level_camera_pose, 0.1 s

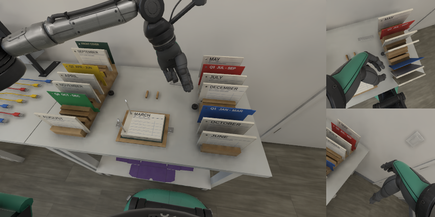R 447 207 202, -1 100 1, 13 -1 99, 96, tips 15 -12 123, 21 106 124, 4 106 125, -13 107 122, -28 104 102. L 69 285 293, 38 69 -62, -13 -62 -77, 14, tips 15 -32 125, 24 -61 125, 6 -61 126, -10 -41 66, -21 -39 60. Base. Head 8 45. Camera 465, -2 80 60, 100 2 0
R612552301499600501513499599096t500500500i500500500m500500500r500500500l500500500 L517571323538569438487438423014t500500500i500500500m500500500r500500500l500500500 B500500500 E500500

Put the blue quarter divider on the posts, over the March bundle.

L526570320541577451488451413014l501500500
